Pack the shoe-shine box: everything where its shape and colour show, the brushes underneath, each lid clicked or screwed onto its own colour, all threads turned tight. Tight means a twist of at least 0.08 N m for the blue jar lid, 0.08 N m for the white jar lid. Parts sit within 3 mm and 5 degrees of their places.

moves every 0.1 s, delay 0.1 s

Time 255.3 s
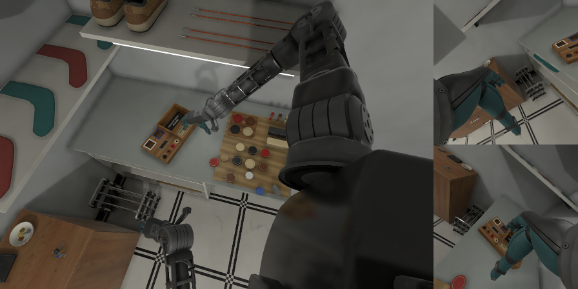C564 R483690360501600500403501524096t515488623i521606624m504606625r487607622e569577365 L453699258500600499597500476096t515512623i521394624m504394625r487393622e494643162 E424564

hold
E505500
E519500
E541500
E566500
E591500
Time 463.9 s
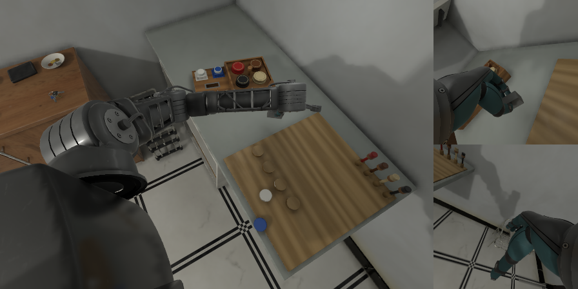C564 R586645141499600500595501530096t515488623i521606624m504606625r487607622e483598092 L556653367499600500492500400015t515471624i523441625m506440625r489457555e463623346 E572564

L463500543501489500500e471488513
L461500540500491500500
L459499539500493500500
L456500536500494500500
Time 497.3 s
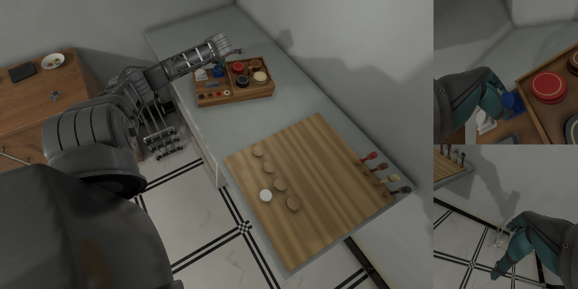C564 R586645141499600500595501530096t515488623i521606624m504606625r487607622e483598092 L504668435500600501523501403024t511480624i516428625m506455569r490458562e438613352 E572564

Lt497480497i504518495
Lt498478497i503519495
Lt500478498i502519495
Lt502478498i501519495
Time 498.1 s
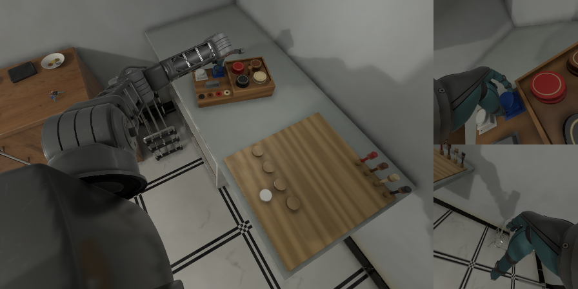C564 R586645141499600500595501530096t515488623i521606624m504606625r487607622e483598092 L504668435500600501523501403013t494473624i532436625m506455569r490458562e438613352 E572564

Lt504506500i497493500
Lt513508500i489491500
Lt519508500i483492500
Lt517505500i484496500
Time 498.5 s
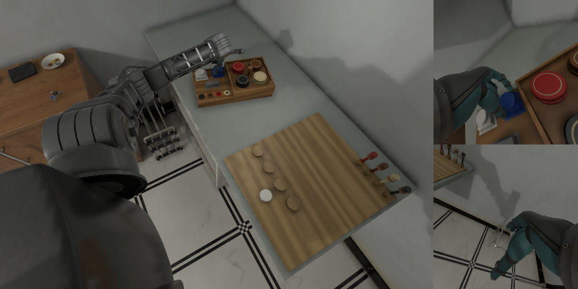C564 R586645141499600500595501530096t515488623i521606624m504606625r487607622e483598092 L504668435500600501523501403022t497479625i531428625m506455569r490458562e438613352 E572564

Lt510498500i490503500
Lt505488498i497512498
Lt503482497i501518497
Lt498482496i502518496
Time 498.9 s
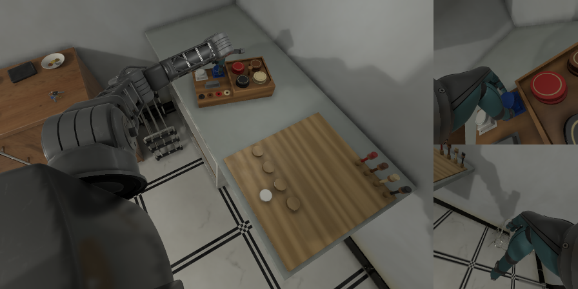C564 R586645141499600500595501530096t515488623i521606624m504606625r487607622e483598092 L504668435500600501523501403026t514481624i515427625m506455569r490458562e438613352 E572564

Lt497483497i503517497
Lt496482497i504517496
Lt497481497i505518496
Lt498480497i505518495
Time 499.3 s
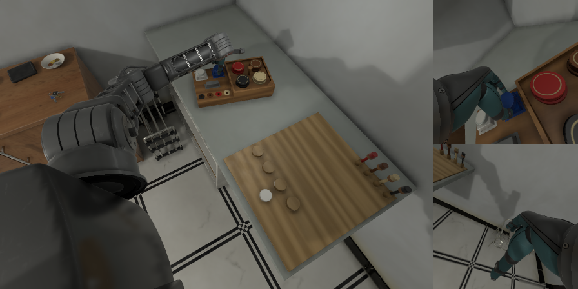C564 R586645141499600500595501530096t515488623i521606624m504606625r487607622e483598092 L504668435500600501523501403024t510480624i517428625m506455569r490458562e438613352 E572564

Lt498479497i504519495
Lt500478497i503519495
Lt501478498i501519495
Lt504478499i499518496
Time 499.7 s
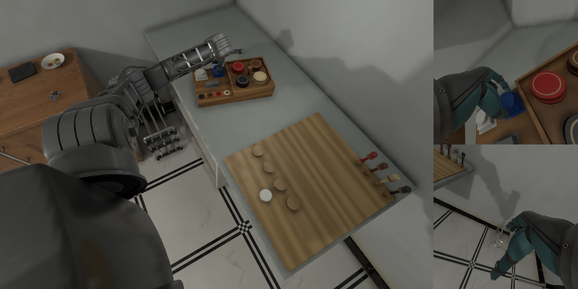C564 R586645141499600500595501530096t515488623i521606624m504606625r487607622e483598092 L504668435500600501523501403019t500477624i527432625m506455569r490458562e438613352 E572564

Lt498497501i504502501
Lt498501501i504498501
Lt498502500i504496500
L500501500t502504500i500494499
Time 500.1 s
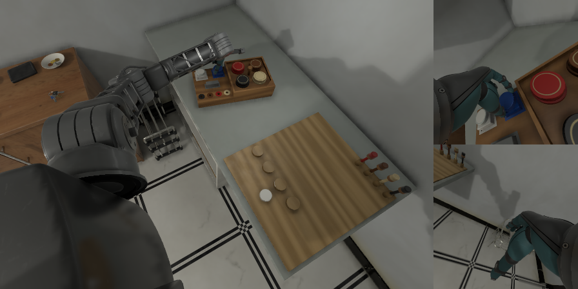C564 R586645141499600500595501530096t515488623i521606624m504606625r487607622e483598092 L504668435500600501523501403015t494475624i533435626m506455569r490458562e438613352 E572564

L500501500t509507500i492492500
Lt516509500i484491500
Lt518507500i482493500
Lt513501500i487500500
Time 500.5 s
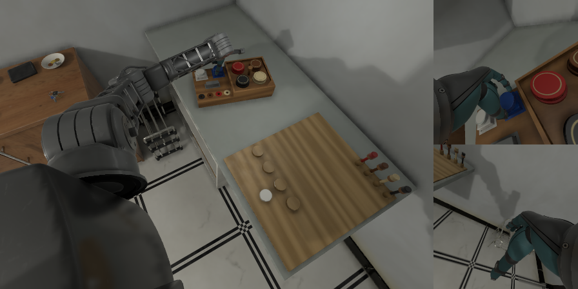C564 R586645141499600500595501530096t515488623i521606624m504606625r487607622e483598092 L504668435500600501523501403027t505482625i524425625m506455569r490458562e438613352 E572564

Lt507491499i495509499
Lt503483497i500517497
Lt502481496i502518496
Lt498483496i503518496
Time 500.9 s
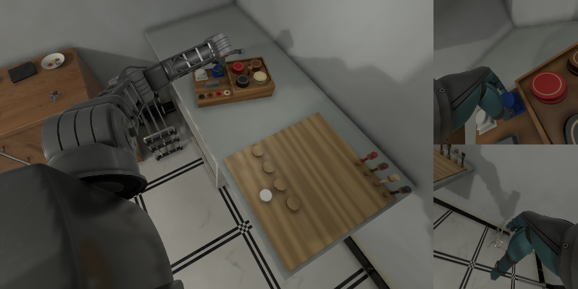C564 R586645141499600500595501530096t515488623i521606624m504606625r487607622e483598092 L504668435500600501523501403025t514481624i515427625m506455569r490458562e438613352 E572564

Lt497483497i504518496
Lt496482497i505518496
Lt496481497i505518495
Lt497480497i504519495
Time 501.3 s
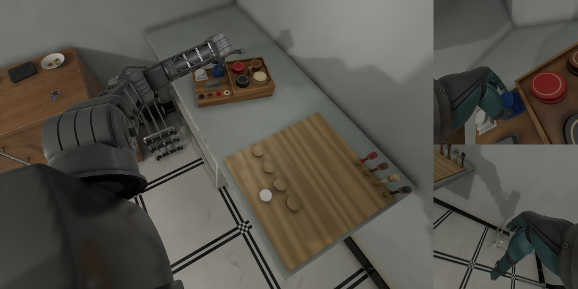C564 R586645141499600500595501530096t515488623i521606624m504606625r487607622e483598092 L504668435500600501523501403023t508480624i519428625m506455569r490458562e438613352 E572564

Lt498479497i503519495
Lt501478498i502519496
Lt502478499i500518496
Li498517496
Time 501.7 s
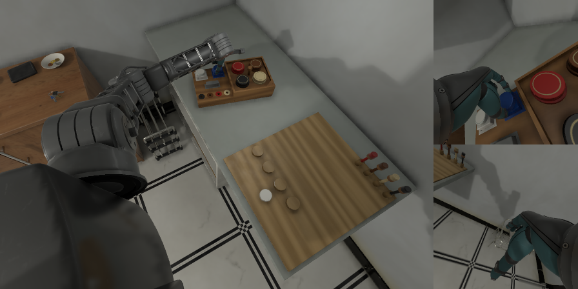C564 R586645141499600500595501530096t515488623i521606624m504606625r487607622e483598092 L504668435500600501523501403017t499476624i528433625m506455569r490458562e438613352 E572564

Lt498499500i504499500
Lt498502500i505496500
Lt499504500i502494500
Lt505507500i495492500
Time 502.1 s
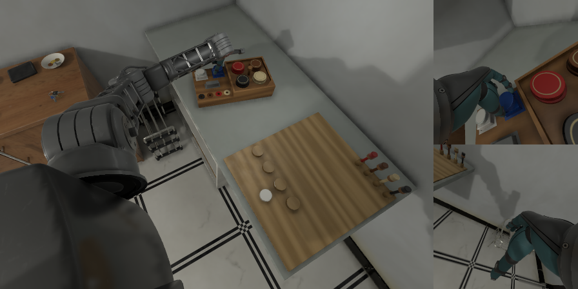C564 R586645141499600500595501530096t515488623i521606624m504606625r487607622e483598092 L504668435500600501523501403014t494474624i534435625m506455569r490458562e438613352 E572564

Lt514508500i487491500
Lt519508500i482492500
Lt516504500i485497500
Lt509496499i492505499
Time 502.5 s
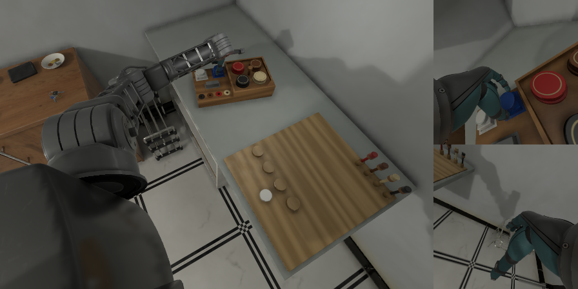C564 R586645141499600500595501530096t515488623i521606624m504606625r487607622e483598092 L504668435500600501523501403027t505482624i523425625m506455569r490458562e438613352 E572564

Lt504486498i498514498
Lt502481497i501518497
Lt498483497i503518497
Lt497483497
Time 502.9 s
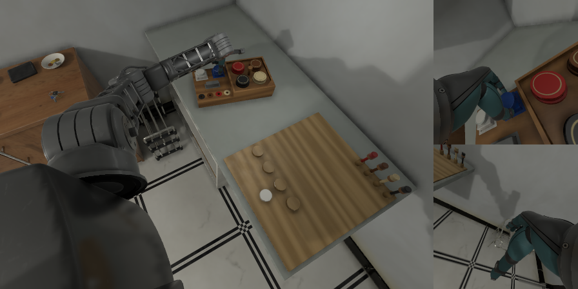C564 R586645141499600500595501530096t515488623i521606624m504606625r487607622e483598092 L504668435500600501523501403025t514480624i515427625m506455569r490458562e438613352 E572564

Lt496482497i504518496
L500501500t497481497i505518495
Lt497480497i505518495
Lt498479497i504519495
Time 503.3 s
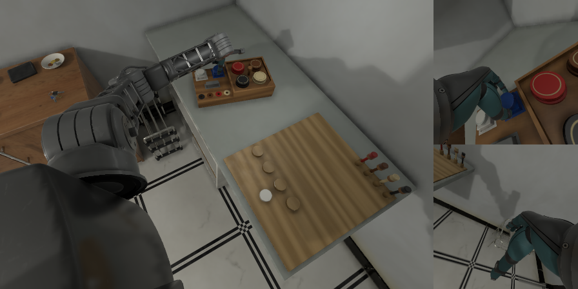C564 R586645141499600500595501530096t515488623i521606624m504606625r487607622e483598092 L504668435500600501523501403023t507480624i519429625m506455569r490458562e438613352 E572564

Lt500478498i502519496
Lt502478499i501519496
Lt504478499
Lt498497500i504501500
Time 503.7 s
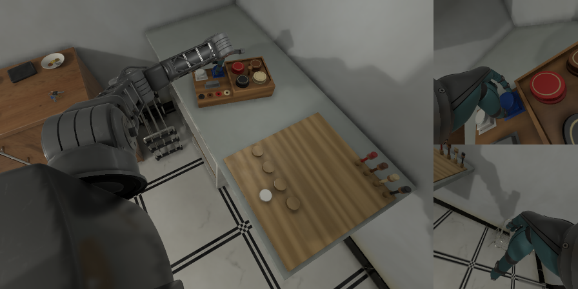C564 R586645141499600500595501530096t515488623i521606624m504606625r487607622e483598092 L504668435500600501523501403016t497476624i529434625m506455569r490458562e438613352 E572564

Lt497501500i504497500
Li503496500
Lt503504500i499494500
Lt511507500i491491500
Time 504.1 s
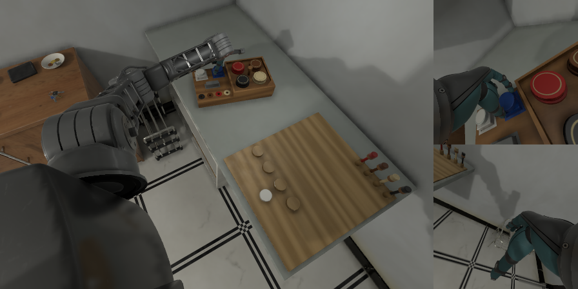C564 R586645141499600500595501530096t515488623i521606624m504606625r487607622e483598092 L504668435500600501523501403017t493476624i535434625m506455569r490458562e438613352 E572564

Lt518509500i484491500
Lt518507500i482494500
Lt512500500i489502500
Lt506490499i496511499
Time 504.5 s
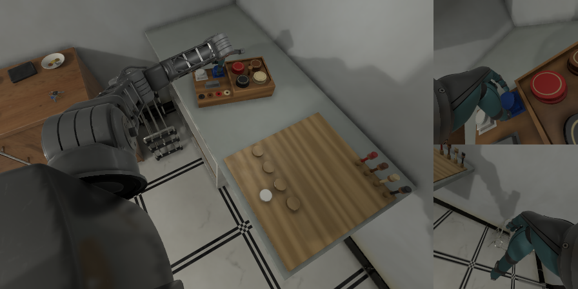C564 R586645141499600500595501530096t515488623i521606624m504606625r487607622e483598092 L504668435500600501523501403029t509483624i520424625m506455569r490458562e438613352 E572564

Lt502482497i500518497
Lt498482497i502518496
Lt497482497
Lt497482497i504517496
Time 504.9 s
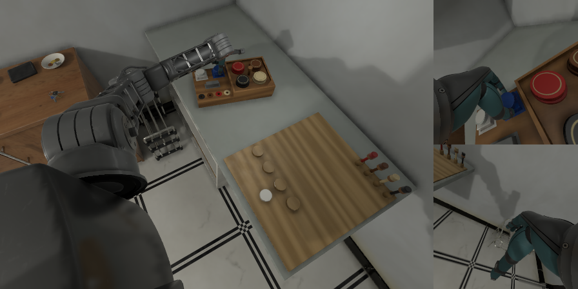C564 R586645141499600500595501530096t515488623i521606624m504606625r487607622e483598092 L504668435500600501523501403025t513481624i515428625m506455569r490458562e439613352 E572564

Lt497481497i505518496
Lt497480496i505518495
Lt498479497i505519495
Lt499479498i503519495
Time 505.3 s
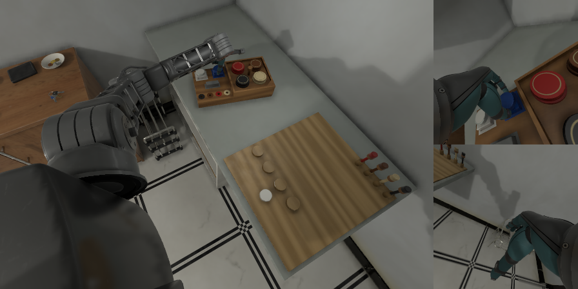C564 R586645141499600500595501530096t515488623i521606624m504606625r487607622e483598092 L504668435500600501523501403022t504479624i522429625m506455569r490458562e439613352 E572564

Lt502478498i502519495
Lt503478499i499519496
Lt498496500i505503500
Lt497500500i504499500
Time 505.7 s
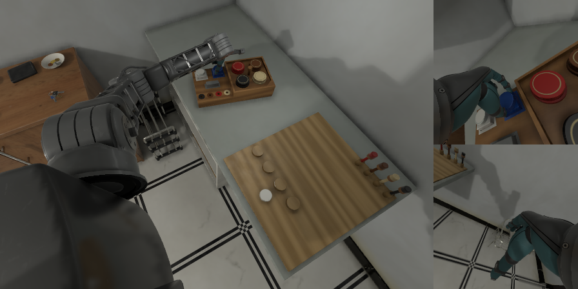C564 R586645141499600500595501530096t515488623i521606624m504606625r487607622e483598092 L504668435500600501523501403015t496474624i530434625m506455569r490458562e438613352 E572564

Lt497502500i504497500
Lt500503500i501495500
Lt507506500i494492500
Lt516508500i486491500
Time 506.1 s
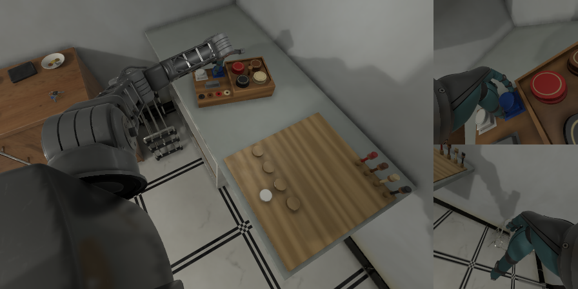C564 R586645141499600500595501530096t515488623i521606624m504606625r487607622e483598092 L504668435500600501523501403018t493476624i535432625m506455569r490458562e439613352 E572564

Lt519508500i482493500
Lt515503500i486499500
Lt508493499i493507499
Lt503484498i499516498
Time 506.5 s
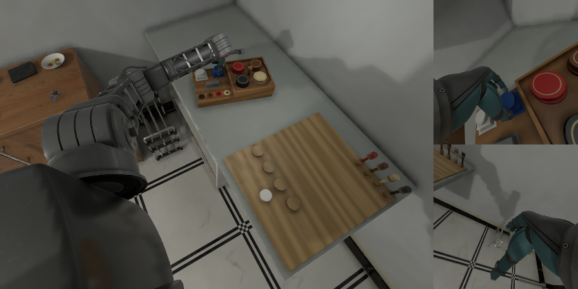C564 R586645141499600500595501530096t515488623i521606624m504606625r487607622e483598092 L504668435500600501523501403029t513484624i516424625m506455569r490458562e439613352 E572564

Lt502481497i502518497
Lt498483497i503518496
Lt497483497
Lt496482496i504518495
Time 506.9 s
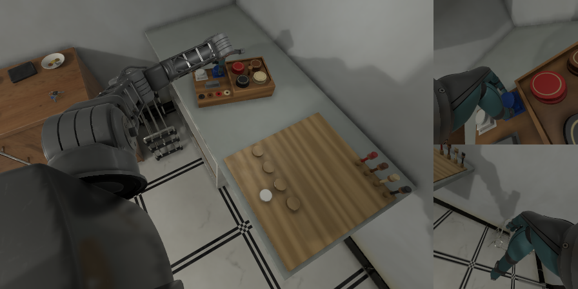C564 R586645141499600500595501530096t515488623i521606624m504606625r487607622e483598092 L504668435500600501523501403024t514480624i515427625m506455569r490458562e438613352 E572564

Lt496481496i505518495
Lt496479497i506518495
Lt496478497i505519495
Lt497477498i503519496
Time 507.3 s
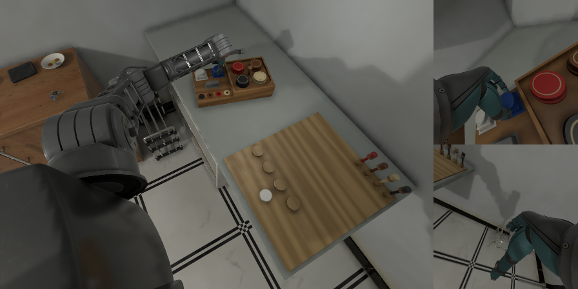C564 R586645141499600500595501530096t515488623i521606624m504606625r487607622e483598092 L504668435500600501523501403023t507480624i522429625m506455569r490458562e439613352 E572564

Lt498477498i500519496
Lt500477498i497518496
L499501501500501500500t492495499i504500500
Lt491498498i506497500
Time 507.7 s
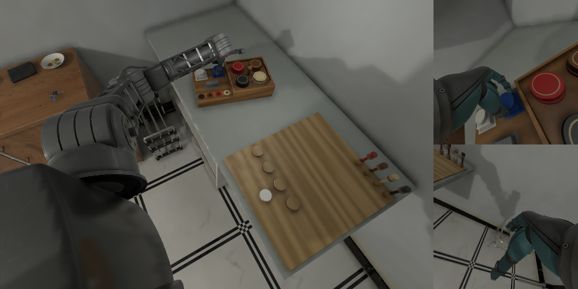C564 R586645141499600500595501530096t515488623i521606624m504606625r487607622e483598092 L504668435500600501523501403018t501478626i530435625m506455569r490458562e439613352 E572564

Lt492499498i504496500
Lt501503499i498493500
Lt512507500i489491500
Lt518508500i483492500
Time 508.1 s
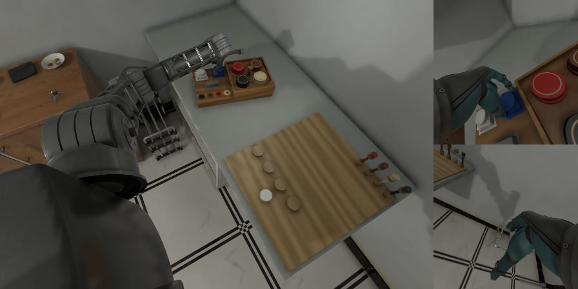C564 R586645141499600500595501530096t515488623i521606624m504606625r487607622e483598092 L504668435500600501523501403019t494477624i534431625m506455569r490458562e439613352 E572564

Lt517505500i484496500
Lt510498499i490504499
Lt505488498i497513498
Lt503482497i501518497
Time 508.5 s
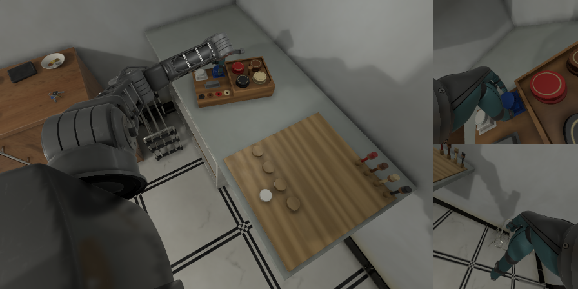C564 R586645141499600500595501530096t515488623i521606624m504606625r487607622e483598092 L504668435500600501522501403028t513483624i516425625m506455569r490458562e438613352 E572564

Lt498482497i502518496
Li503517496
Lt496482497i504517496
Lt497481497i505518496
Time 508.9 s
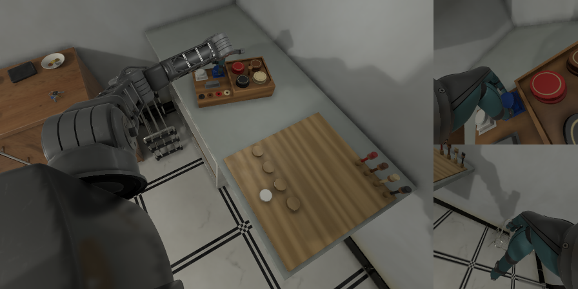C564 R586645141499600500595501530096t515488623i521606624m504606625r487607622e483598092 L504668435500600501522501403024t512481624i515428625m506455569r490458562e438613352 E572564

Lt496480497i505518496
Lt495479497i505519495
Lt494477497i504519495
Lt494477497i503520495
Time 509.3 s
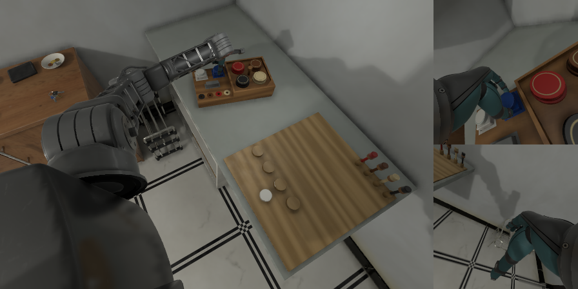C564 R586645141499600500595501530096t515488623i521606624m504606625r487607622e483598092 L504668435500600501523501403023t510480625i522430626m506455569r490458562e439613352 E572564

Lt496477497
Lt499482498i499512497
Lt495490499i501502500
Lt489497498i506494501
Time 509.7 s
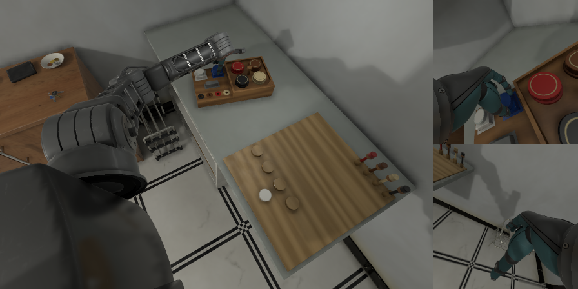C564 R586645141499600500595501530096t515488623i521606624m504606625r487607622e483598092 L505668435501600500523500403014t505477626i529440624m506455569r490458562e439613352 E572564

Lt487499497i506492501
Lt493501498i501489501
Lt507507499i491489500
Lt517509500i484491500
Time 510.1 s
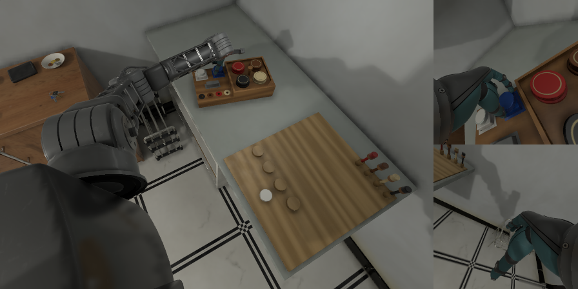C564 R586645141499600500595501530096t515488623i521606624m504606625r487607622e483598092 L504668435500600501523501403018t494476624i534432625m506455569r490458562e439613352 E572564

Lt518507500i483494500
Lt499499500i501500500m500500501
Lt504500500i496499500m500501504r500501503
Lt505500500i497499500m500501504r500501504
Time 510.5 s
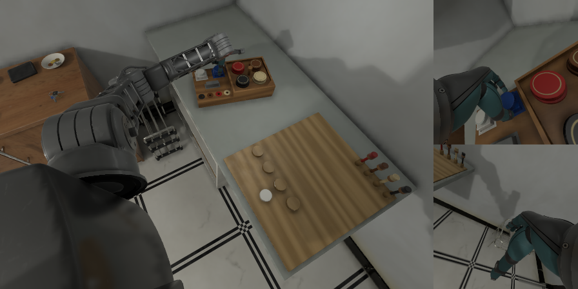C564 R586645141499600500595501530096t515488623i521606624m504606625r487607622e483598092 L504668435500600501522501403029t508483625i521424625m506455570r490458562e438613352 E572564

Lt508504499i494497500m500501504r500501504
Lt504507500i497494500
hold
hold
